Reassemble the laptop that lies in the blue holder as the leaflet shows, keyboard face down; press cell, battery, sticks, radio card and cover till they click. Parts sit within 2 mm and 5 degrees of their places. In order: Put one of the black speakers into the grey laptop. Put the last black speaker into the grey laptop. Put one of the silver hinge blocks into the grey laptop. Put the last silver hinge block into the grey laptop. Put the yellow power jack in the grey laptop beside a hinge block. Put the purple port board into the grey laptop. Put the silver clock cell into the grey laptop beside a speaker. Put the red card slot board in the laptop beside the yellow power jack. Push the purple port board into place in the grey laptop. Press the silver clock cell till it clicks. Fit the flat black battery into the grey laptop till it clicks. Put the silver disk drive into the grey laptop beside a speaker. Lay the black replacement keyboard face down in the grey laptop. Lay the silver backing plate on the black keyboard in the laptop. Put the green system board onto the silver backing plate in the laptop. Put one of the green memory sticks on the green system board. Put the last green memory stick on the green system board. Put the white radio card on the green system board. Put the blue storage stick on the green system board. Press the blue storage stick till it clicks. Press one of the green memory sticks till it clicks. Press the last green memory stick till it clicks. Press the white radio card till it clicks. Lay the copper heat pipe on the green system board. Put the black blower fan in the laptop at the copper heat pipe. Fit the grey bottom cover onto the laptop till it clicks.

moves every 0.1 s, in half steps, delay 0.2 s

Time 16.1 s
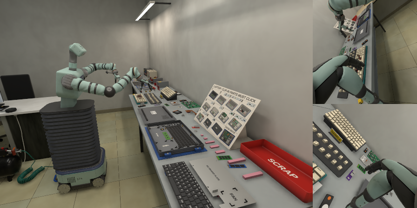C518 R473593633500600500597500525080t513490603i518589604m503590605e403580578 L392592714500600500426500567081t513510603i518411604m503410605e312549766

Li496500500m501547468
Li497500500m502535463
Lm501515474
hold
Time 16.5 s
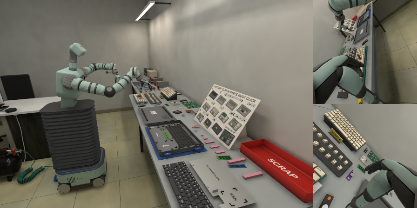C518 R473593633500600500597500525080t513490603i518589604m503590605e403580578 L392592714500600500426500567065t513510603i514411604m504456584e312549766

Lm500501495
Lm500500496
B503500500
B510500500
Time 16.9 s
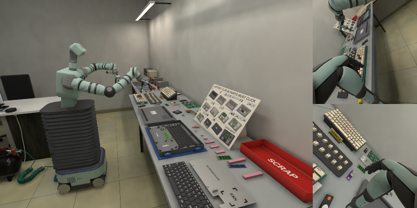C518 R473593633500600500597500525080t513490603i518589604m503590605e403580578 L392592714500600500426500567061t513511603i513411604m505463566e312549766

B519501501
B528502502
B536502502
B544502501
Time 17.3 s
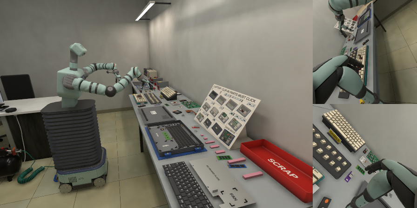C518 R476592634500600500597500525080t513490603i518589604m503590605e408580580 L395591714500600500426500567061t513511603i513411604m505463563e316550767

B550502502
B554502502
L499496497 B558502502
B560503503
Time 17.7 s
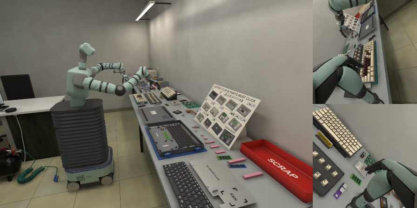C518 R495593640500600500597500526080t513490603i518589604m503590605e426580585 L414592720500600500426500567061t513511603i513411604m505463563e334550772

B560503503
B559503502
B557503502
B553502503
